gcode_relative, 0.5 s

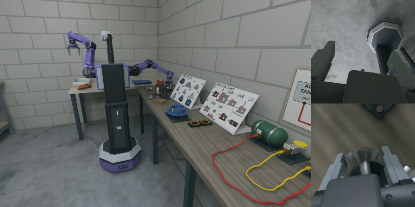R 171 -683 49, -47 35 -81, 60 80 0, 62. L 416 395 484, 0 0 -100, 0 -100 0, 94. Base. Camera -1683 58 556, 90 -28 -34, -30 -95 -1

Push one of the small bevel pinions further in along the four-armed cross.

T1 G91 G1 X1.2 Y-1.0 Z55.9 A-1.7 B-2.0 C0.0 S62.5
